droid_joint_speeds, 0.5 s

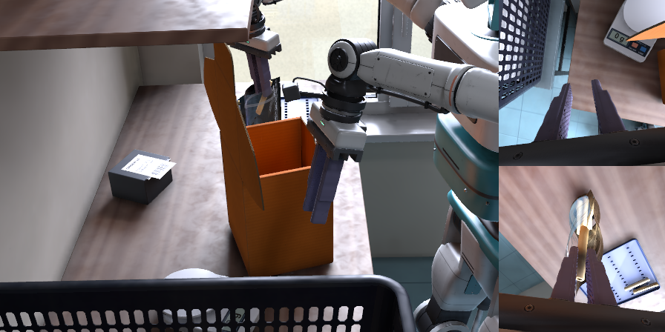R joints 122 67 -124 89 -80 95 -19, 432 -465 219, -12 -9 -99, 61 -80 0, 13. L joints 135 41 -116 110 -74 83 65, 466 212 332, 27 11 -96, 8 -99 -9, 30. Torso joints 400. Base. Camera 693 1160 1045, -11 -84 -54, -98 17 -6

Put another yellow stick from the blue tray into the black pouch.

[-0.33, 0.07, 0.05, 0.05, -0.14, -0.26, 0.03, 0.91, 0.00, 0.00, 0.00, 0.00, 0.00, 0.00, 0.00, 0.76, 0.001, 0.000, 0.000, 0.000]
